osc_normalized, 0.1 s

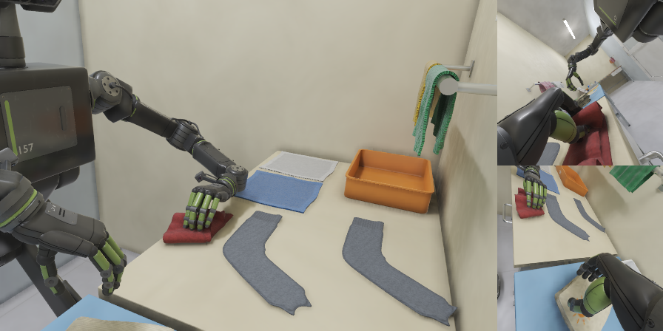R 424 -212 945, 1 0 -100, 70 71 1, 48, tips 15 15 124, 21 78 126, 4 78 125, -13 79 121, -27 81 109. L 382 143 853, 0 -75 -66, 2 66 -75, 10, tips 16 -29 125, 21 -55 127, 3 -54 126, -13 -48 122, -27 -49 110. Base. Camera 800 -518 1293, -36 87 -34, 91 40 5

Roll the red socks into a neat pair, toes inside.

[0.000, 0.000, 0.000, 0.000, 0.000, 0.000, -0.01, 0.000, 0.000, 0.000, 0.000, 0.000, 0.000, 0.000, 0.000, 0.000, 0.000, 0.000, 0.000, 0.000, 0.000, 0.000, -0.001, 0.039, 0.029, 0.056, 0.001, 0.000, 0.80, -0.006, 0.047, 0.011, 0.003, -0.054, 0.017, -0.002, -0.049, 0.014, -0.007, -0.054, 0.014, -0.019, -0.050, 0.012, 0.000, 0.000, 0.000]
